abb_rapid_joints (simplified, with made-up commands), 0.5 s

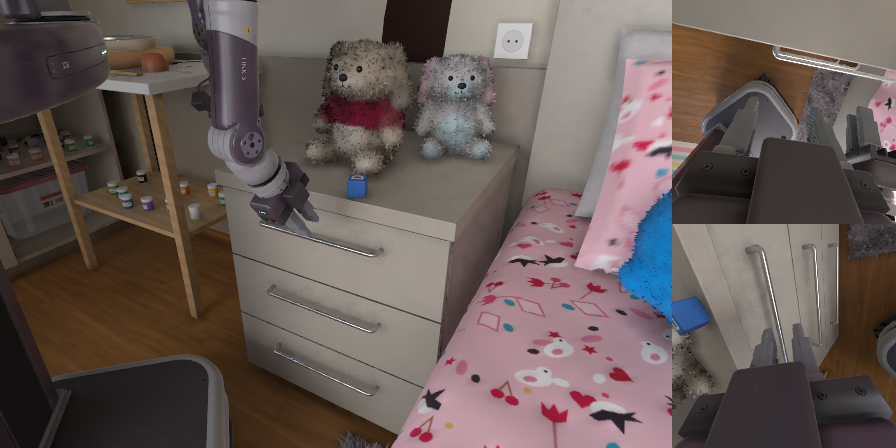R joints -32 67 30 89 -3 -41 81, 427 51 617, 47 33 -82, -58 -58 -57, 22. L joints -7 4 81 86 -51 8 103, 333 180 719, 9 10 -99, 71 -70 0, 58. Torso joints 639. Camera 323 -654 968, 20 87 -45, 97 -23 -2
T_ROB_R: MoveAbsJ [-32.3,66.6,29.8,89.0,-2.7,-40.5,81.5], v10, fine, tool0;
T_ROB_R: g_MoveTo 21.7;
T_ROB_L: MoveAbsJ [-7.2,3.8,80.6,85.7,-50.7,8.3,102.7], v10, fine, tool0;
T_ROB_L: g_MoveTo 58.3;
Set_torso [639.2];

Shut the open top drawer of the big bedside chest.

Stop;
